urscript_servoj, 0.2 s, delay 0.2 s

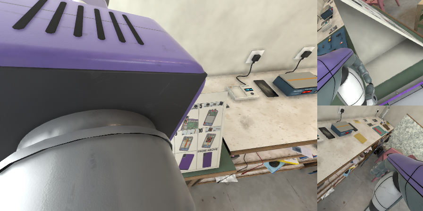R joints 123 25 -68 125 -97 111 -84, 355 -11 1265, 0 0 -100, 100 0 0, 96, tips 15 -12 123, 21 106 124, 4 106 125, -13 107 122. L joints -1 104 -116 125 83 67 -29, -62 376 912, -10 -3 -99, -97 21 9, 0, tips 17 -36 106, 19 -55 108, 7 -43 70, -10 -40 63. Torso joints 506. Base. Head 70 50. Camera 67 73 1397, 22 61 -76, 94 -34 0
servoj([2.1446, 0.4319, -1.1872, 2.1833, -1.6928, 1.9319, -1.4698]) # right
rq_move(0) # right
set_thumb([0.015, -0.012, 0.123]) # right
set_index([0.021, 0.106, 0.124]) # right
set_middle([0.004, 0.106, 0.125]) # right
set_ring([-0.013, 0.107, 0.122]) # right
servoj([-0.0093, 1.8156, -2.0223, 2.1874, 1.4558, 1.1749, -0.5137]) # left
rq_move(255) # left
set_thumb([0.017, -0.036, 0.106]) # left
set_index([0.019, -0.055, 0.108]) # left
set_middle([0.007, -0.043, 0.070]) # left
set_ring([-0.010, -0.040, 0.063]) # left
set_torso([0.506])
set_base([0.000, 0.000, 0.0000])
set_head([1.2256, 0.8674])

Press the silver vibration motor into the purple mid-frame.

servoj([-0.1122, 1.5186, -2.1991, 2.1356, 1.5153, 1.4531, -0.7491]) # left
rq_move(254) # left
set_thumb([0.017, -0.038, 0.105]) # left
set_index([0.019, -0.054, 0.107]) # left
